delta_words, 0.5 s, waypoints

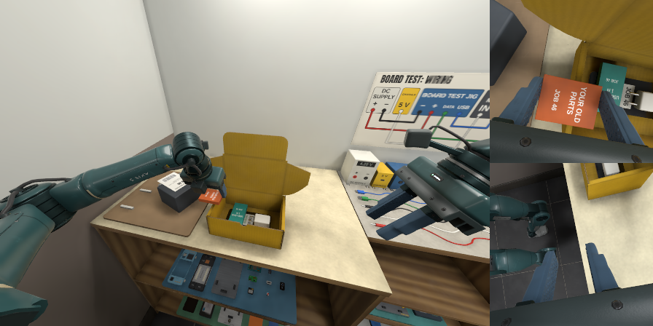R 247 244 200, -49 87 10, 22 1 98, 35. L -104 351 406, 10 92 38, 97 0 -25, 68. Base. Camera 471, 0 51 86, 100 0 0

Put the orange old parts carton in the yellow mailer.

R right 1 L right 80 near 10 tipaway 0 close 10 B500500500
